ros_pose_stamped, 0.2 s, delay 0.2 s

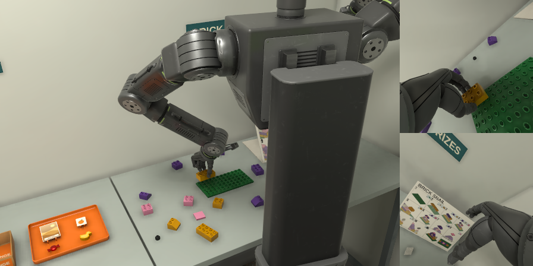R 408 -376 462, 0 0 -100, 100 0 0, 81, tips 13 -11 103, 20 89 104, 5 90 105, -9 34 56, -18 32 50. L 364 132 54, 0 0 -100, -96 -29 0, 26, tips 13 -19 104, 20 -57 106, 5 -57 105, -8 -35 47, -18 -35 43. Base. Camera -761 405 817, 86 -20 -46, -24 -97 -3
right_pose: {position: {x: 0.4081, y: -0.3758, z: 0.4624}, orientation: {x: -0.707, y: -0.707, z: 0.000, w: 0.001}}
right_gripper: {position: 0.0806}
right_thumb: {thumb_x: 0.0126, thumb_y: -0.0106, thumb_z: 0.1032}
right_index: {index_x: 0.0198, index_y: 0.0889, index_z: 0.1043}
right_middle: {middle_x: 0.0052, middle_y: 0.0896, middle_z: 0.1053}
right_ring: {ring_x: -0.0086, ring_y: 0.0339, ring_z: 0.0556}
right_little: {little_x: -0.0181, little_y: 0.0325, little_z: 0.0499}
left_pose: {position: {x: 0.3644, y: 0.1321, z: 0.0536}, orientation: {x: 0.803, y: -0.596, z: 0.001, w: 0.001}}
left_gripper: {position: 0.0256}
left_thumb: {thumb_x: 0.0128, thumb_y: -0.0187, thumb_z: 0.1043}
left_index: {index_x: 0.0198, index_y: -0.0567, index_z: 0.1055}
left_middle: {middle_x: 0.0050, middle_y: -0.0571, middle_z: 0.1051}
left_ring: {ring_x: -0.0081, ring_y: -0.0352, ring_z: 0.0473}
left_little: {little_x: -0.0183, little_y: -0.0348, little_z: 0.0432}
base: {forward: 0.0000, left: 0.0000, turn_left: 0.000}

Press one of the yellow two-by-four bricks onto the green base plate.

right_pose: {position: {x: 0.4080, y: -0.3757, z: 0.4622}, orientation: {x: -0.707, y: -0.707, z: 0.001, w: 0.002}}
right_thumb: {thumb_x: 0.0125, thumb_y: -0.0103, thumb_z: 0.1033}
right_index: {index_x: 0.0199, index_y: 0.0890, index_z: 0.1043}
right_middle: {middle_x: 0.0053, middle_y: 0.0896, middle_z: 0.1053}
right_ring: {ring_x: -0.0087, ring_y: 0.0339, ring_z: 0.0561}
right_little: {little_x: -0.0179, little_y: 0.0325, little_z: 0.0498}
left_pose: {position: {x: 0.3465, y: 0.0984, z: 0.0405}, orientation: {x: 0.784, y: -0.621, z: 0.001, w: 0.000}}
left_gripper: {position: 0.0110}
left_thumb: {thumb_x: 0.0164, thumb_y: -0.0493, thumb_z: 0.0924}
left_index: {index_x: 0.0177, index_y: -0.0398, index_z: 0.0995}
left_middle: {middle_x: 0.0045, middle_y: -0.0421, middle_z: 0.0991}
left_ring: {ring_x: -0.0082, ring_y: -0.0354, ring_z: 0.0470}
left_little: {little_x: -0.0181, little_y: -0.0349, little_z: 0.0431}
base: {forward: 0.0001, left: 0.0001, turn_left: 0.000}
